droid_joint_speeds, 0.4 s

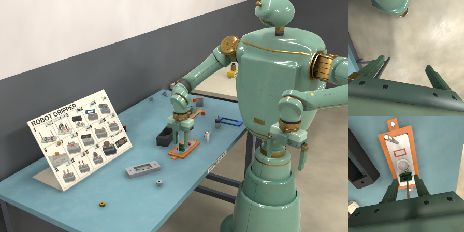R joints 41 38 -46 106 97 -127 77, 435 -221 51, 2 1 -100, -26 96 0, 42. L joints 109 58 -110 108 122 -95 77, 448 301 186, 1 0 -100, 0 100 0, 110. Torso joints 381. Base. Camera 1464 826 845, -63 -66 -41, -72 69 -2

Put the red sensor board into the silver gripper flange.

[0.41, 0.22, -0.06, 0.20, 0.69, -0.34, 0.29, 0.62, 0.01, 0.00, 0.00, 0.00, 0.00, -0.01, 0.01, 0.00, -0.002, 0.000, 0.000, 0.000]
